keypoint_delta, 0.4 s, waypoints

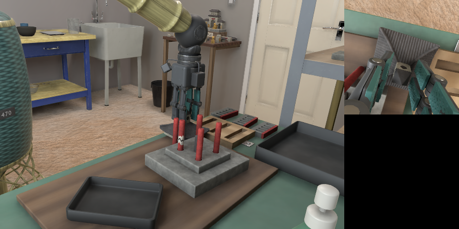R 53 307 813, 0 100 0, 75 0 67, 36. Camera 387, 2 36 93, 100 -5 0

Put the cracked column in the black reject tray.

R487453506520497476520497476
